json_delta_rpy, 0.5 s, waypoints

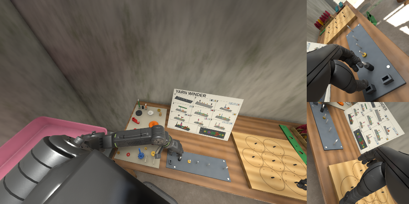R 400 -462 209, 0 0 -100, 58 82 0, 81, tips 13 -10 103, 18 89 104, 3 90 105, -11 90 102, -24 88 86. L 347 30 86, 0 -1 -100, -37 93 -1, 25, tips 12 -20 104, 20 -58 105, 5 -58 105, -9 -34 55, -18 -33 50. Base. Camera 123 37 700, 61 34 -72, 49 -87 0

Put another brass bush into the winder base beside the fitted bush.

{"right": {"position": {"x": -0.1, "y": 0.1, "z": 0.2}, "rotation": {"roll": -0.1, "pitch": 0.0, "yaw": 0.0}, "thumb": {"thumb_x": -0.1, "thumb_y": 0.1, "thumb_z": 0.0}, "index": {"index_x": 0.0, "index_y": -0.1, "index_z": 0.0}, "middle": {"middle_x": 0.0, "middle_y": -0.1, "middle_z": 0.0}, "ring": {"ring_x": 0.0, "ring_y": -0.1, "ring_z": 0.0}, "little": {"little_x": 0.0, "little_y": -0.1, "little_z": 0.0}}, "left": {"position": {"x": -31.3, "y": 147.0, "z": -34.8}, "rotation": {"roll": 0.6, "pitch": 0.1, "yaw": -31.9}, "grip": 0.33, "thumb": {"thumb_x": -0.1, "thumb_y": -0.1, "thumb_z": 0.0}, "index": {"index_x": 0.0, "index_y": 0.8, "index_z": 0.0}, "middle": {"middle_x": 0.0, "middle_y": -0.5, "middle_z": 0.0}, "ring": {"ring_x": 0.1, "ring_y": -0.4, "ring_z": -0.2}, "little": {"little_x": 0.2, "little_y": 0.0, "little_z": 0.2}}, "base": {"forward": 0.1, "left": 0.0, "turn_left": 0.0}}
